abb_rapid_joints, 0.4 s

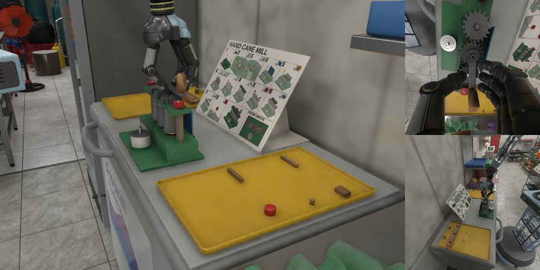R joints 32 21 2 130 3 24 -20, 499 -248 1065, 9 -2 -100, 97 -22 9, 25, tips 0 -24 175, 30 24 178, 0 24 178, -30 25 178. Torso joints 630. Base. Camera -67 -924 1286, 65 65 -39, 70 -71 0
MoveAbsJ [32.2,20.7,2.0,130.0,2.8,24.3,-20.1], vmax, fine, tool0;
g_MoveTo 25.5;
Set_thumb [0.0,-24.5,175.3];
Set_index [30.3,23.7,178.2];
Set_middle [0.0,24.3,177.8];
Set_ring [-30.3,24.9,178.0];
Set_torso [629.8];
Set_base [0.0,0.0,0.0];

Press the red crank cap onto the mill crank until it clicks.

MoveAbsJ [32.1,19.1,1.9,129.6,2.8,26.4,-20.0], vmax, fine, tool0;
g_MoveTo 29.3;
Set_thumb [0.0,-27.5,175.1];
Set_index [30.3,25.4,178.3];
Set_middle [0.0,25.8,177.8];
Set_ring [-30.3,25.9,178.0];
